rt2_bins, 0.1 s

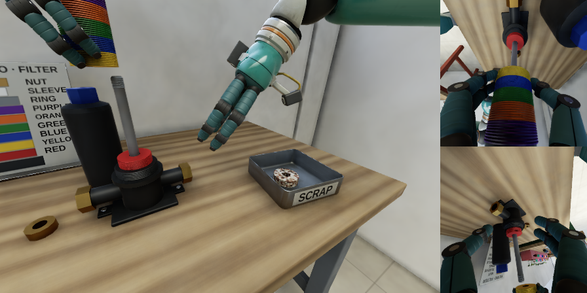R 470 -69 160, 7 57 -82, -96 26 11, 70, tips 0 -44 146, 12 43 147, -12 43 146. L 502 105 278, 8 -49 -87, 98 17 -1, 51, tips 0 34 145, 12 -33 147, -12 -34 146. Base. Head -12 24. Camera 198 -20 252, 89 -20 -41, -21 -98 0

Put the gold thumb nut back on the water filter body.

0 128 128 128 128 128 128 112 128 128 128 128 128 128 128 128 128 129 124 128 128 128 128 182 128 128 128 128 128 128 128 128 128 128 128 128 128 128
